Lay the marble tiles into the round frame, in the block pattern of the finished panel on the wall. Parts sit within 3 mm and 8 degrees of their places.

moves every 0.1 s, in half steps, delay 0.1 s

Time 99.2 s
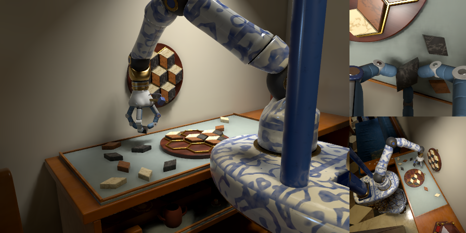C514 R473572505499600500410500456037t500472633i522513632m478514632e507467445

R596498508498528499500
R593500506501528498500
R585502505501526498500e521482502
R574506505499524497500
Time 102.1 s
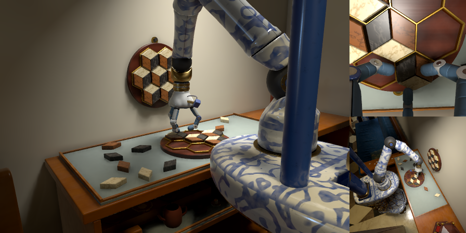C514 R506575507498600497400497492047t500468633i527516633m473516633e518458450

R472488464500492500500e497492466
R457484443500486500500e497488451
R444486427501482498500
R441492419501482498500
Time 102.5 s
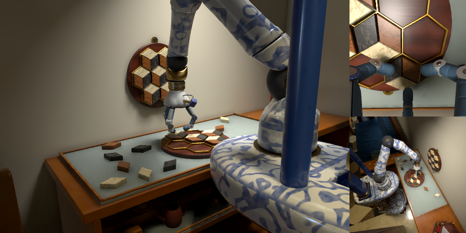C514 R500573500498600497401497486047t500468633i527516633m473516633e518456444

R439498418500480500500
R439500418500480500500
R439500418500480500500e492500447
R439498418502482501500
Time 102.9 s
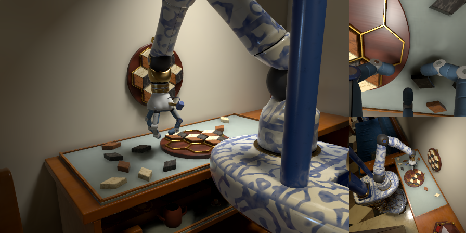C514 R487572483499600498404499471047t500468633i527516633m473516633e517454433

R439500418500482500500
R441500419500480500500
R441502419500480500500
R446510426500482500500
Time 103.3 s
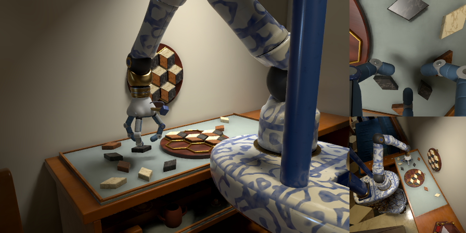C514 R473572465500600499409499458047t500468633i527516633m473516633e515455422

R454518438500484500500e482522466
R465522455500486500500
R478522469500490500500
R489514485
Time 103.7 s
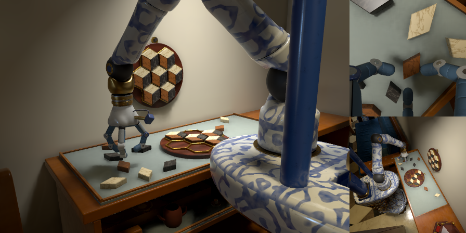C514 R463575452501600500415500447047t500468633i527516633m473516633e512460415

hold
hold
hold
hold
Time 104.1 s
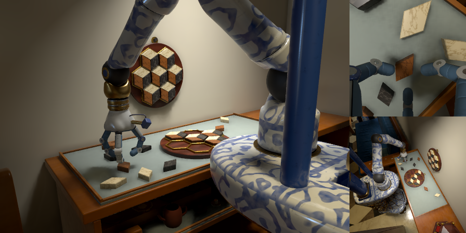C514 R462577450500600500416500446047t500468633i527516633m473516633e511461415

R500516506500502500500
R499530513500504500500
R498532510500504500500
R500528504
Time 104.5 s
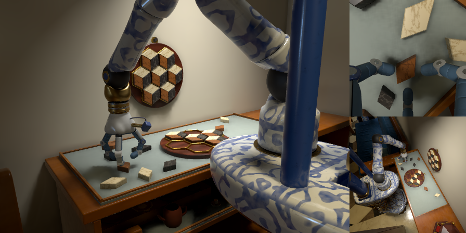C514 R462581451500600500415500447047t500468633i527516633m473516633e509463416

R501520503
R502512501
R500506500
hold
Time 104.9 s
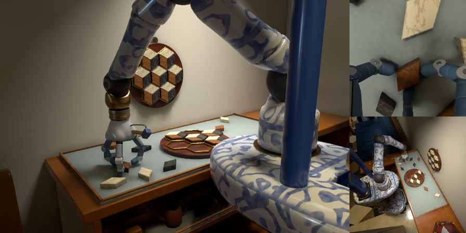C514 R462585452500600500415500448047t500468633i527516633m473516633e506465417

hold
R500498500t500502500i498498500m502498500
Rt500504500i496497500m504497500
Ri496497500m504497500
Rt500503500i495498500m504498500
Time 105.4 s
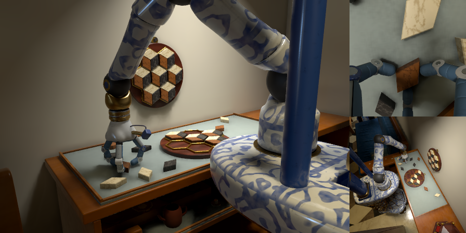C514 R462585452500600500415500448043t500470633i526515633m474515633e506465417

Ri499500500m501500500
Rt500504498i497498498m503498498
Rt500505498i496497497m505497497
R500492500
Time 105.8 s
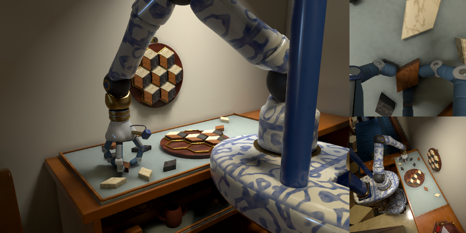C514 R462585452500600500415500447038t500472633i523514633m477514633e506465417

R502484501
R506470502
R511460505
R528454512500492500500i496496498
